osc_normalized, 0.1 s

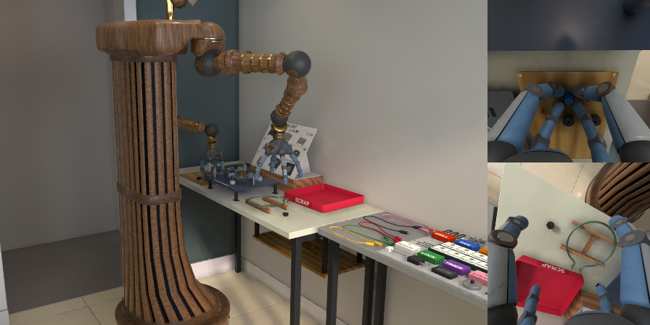R 378 -387 179, 0 0 -100, 42 91 0, 195, tips 0 -109 179, 110 0 179, 0 110 179, -110 0 179. L 441 265 27, 0 0 -100, -78 -63 0, 33, tips 0 26 179, 25 0 179, 0 -26 179, -26 0 179. Base. Camera -1232 -2185 789, 60 77 -22, 79 -61 0

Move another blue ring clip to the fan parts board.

[0.000, 0.000, 0.000, 0.000, 0.000, 0.000, -1.00, 0.000, 0.000, 0.000, 0.000, 0.000, 0.000, 0.000, 0.000, 0.000, 0.000, 0.000, 0.000, 0.001, 0.001, 0.083, 0.000, 0.000, 0.000, 0.67, 0.000, 0.000, 0.000, 0.000, 0.000, 0.000, 0.000, 0.000, 0.000, 0.000, 0.000, 0.000, 0.000, 0.000, 0.000]
